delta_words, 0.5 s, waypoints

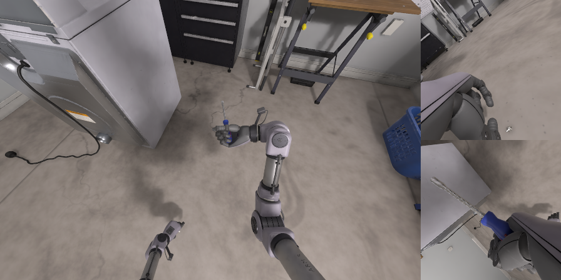R 9 432 303, -94 -33 5, -31 94 16, 0, tips 19 63 106, 21 39 65, 5 38 65, -11 33 58, -27 36 53. L -205 1075 -46, 3 100 1, -53 2 -85, 10, tips 16 -29 109, 22 -64 110, 5 -44 74, -11 -40 66, -27 -38 60. Base. Head 0 60. Camera 1127, 0 87 50, 100 0 0

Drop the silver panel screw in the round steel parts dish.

R right 0 open 1t506521481i499496499m500504495r500502498l500501499 L left 7 down 9 near 14 tipnear 1 ccw 2 tipleft 2 open 1t500500500i500500500m500500500r500500500l500500501 B500500500 E500499
